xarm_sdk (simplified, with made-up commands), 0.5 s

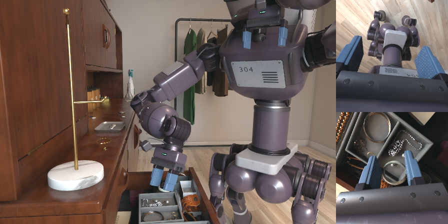R 718 -98 121, 44 3 -90, 0 -100 -3, 43. L 451 83 543, 0 0 -100, 0 -100 0, 94. Camera 1212 340 449, -75 -64 -16, -65 76 1
right.set_servo_cartesian([717.7, -98.4, 121.1, -178.3, -26.3, -0.5])
right.set_gripper_position(390)
left.set_servo_cartesian([451.5, 83.1, 543.4, 180.0, 0.0, 0.0])
left.set_gripper_position(850)

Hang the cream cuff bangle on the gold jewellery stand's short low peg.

right.set_servo_cartesian([738.9, -95.1, 201.9, -174.1, -38.3, -14.8])
right.set_gripper_position(360)
left.set_servo_cartesian([451.6, 83.1, 542.9, 180.0, 0.0, 0.0])
